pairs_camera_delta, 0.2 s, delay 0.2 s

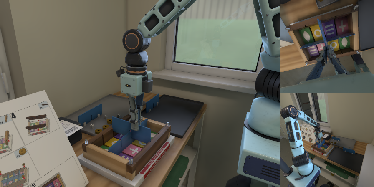R -14 106 676, -2 94 34, 52 -28 81, 3. Base. Camera 1237, 2 -94 -35

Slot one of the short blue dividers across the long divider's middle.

position x=-1 y=+8 z=+3 rotation rx=-0.3 ry=-0.1 rz=+0.4 grip=-3 | base forward=+0 left=+0 turn_left=+0.0
